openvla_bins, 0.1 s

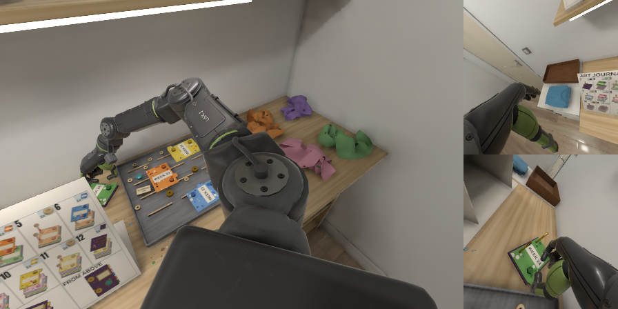R -447 91 712, -3 70 71, -94 22 -26, 14, tips 18 26 107, 18 65 108, 6 44 65, -10 42 57, -22 41 52. L -515 190 -57, 0 71 70, 97 18 -18, 96, tips 15 12 123, 21 -106 124, 4 -106 125, -13 -107 122, -28 -104 102. Base. Head -75 45. Camera 621, 0 -71 -70

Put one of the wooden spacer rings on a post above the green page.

131 119 123 129 127 128 31 127 129 128 128 128 128 128 128 130 128 128 130 128 128 130 128 128 128 128 128 128 255 128 128 128 128 128 128 128 128 128 128 128 128 128 128 128 128 128 128 128 128
